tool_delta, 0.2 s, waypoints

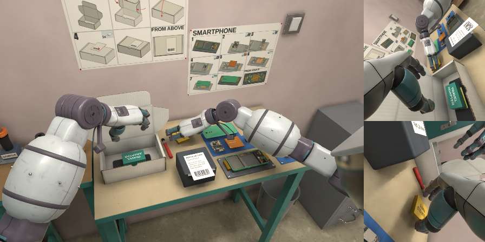R 11 681 784, -34 76 55, -90 -9 -42, 73, tips 21 12 153, 30 105 155, 6 105 154. L -169 534 626, -14 88 45, -83 15 -54, 77, tips 22 -9 153, 30 -106 155, 6 -106 155. Base. Camera 712, 1 61 79, 100 -2 0

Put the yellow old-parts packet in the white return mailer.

R500500509500500500492t500507500i500495500m500495500 L479493452494509470482t500490500i500511500m500511500 B500500500
